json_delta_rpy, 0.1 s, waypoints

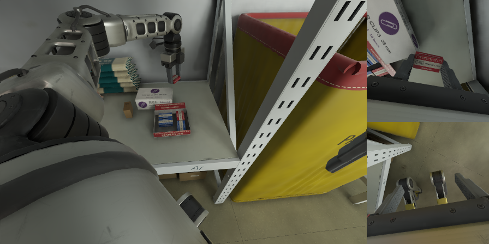R 330 -87 728, 0 0 -100, 0 -100 0, 110. L 473 519 606, 1 0 -100, 96 29 1, 55. Base. Head 47 46. Camera 95 59 920, 48 51 -72, 73 -69 0

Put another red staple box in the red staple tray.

{"right": {"position": {"x": 0.0, "y": 0.2, "z": -0.1}}, "left": {"position": {"x": -75.6, "y": -68.7, "z": 5.5}, "rotation": {"roll": 0.0, "pitch": 0.1, "yaw": -21.7}, "grip": 0.47}, "head": {"pan": -0.7, "tilt": -0.1}}
